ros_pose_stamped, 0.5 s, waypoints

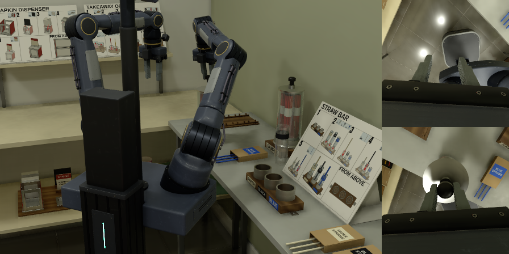R 574 -13 290, 17 -5 -99, -26 -97 0, 28. L 390 150 318, 0 0 -100, -24 -97 0, 48. Base. Camera -1345 -808 799, 86 39 -33, 42 -91 0
right_pose: {position: {x: 0.5740, y: -0.0129, z: 0.2903}, orientation: {x: 0.988, y: -0.130, z: 0.086, w: 0.013}}
right_gripper: {position: 0.0282}
left_pose: {position: {x: 0.3898, y: 0.1496, z: 0.3181}, orientation: {x: 0.993, y: -0.122, z: -0.002, w: 0.000}}
left_gripper: {position: 0.0477}
base: {forward: 0.0000, left: 0.0000, turn_left: 0.000}

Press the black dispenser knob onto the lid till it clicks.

right_pose: {position: {x: 0.5750, y: -0.0134, z: 0.2805}, orientation: {x: 0.988, y: -0.130, z: 0.085, w: 0.013}}
right_gripper: {position: 0.0003}
left_pose: {position: {x: 0.3899, y: 0.1497, z: 0.3180}, orientation: {x: 0.993, y: -0.122, z: -0.002, w: -0.001}}
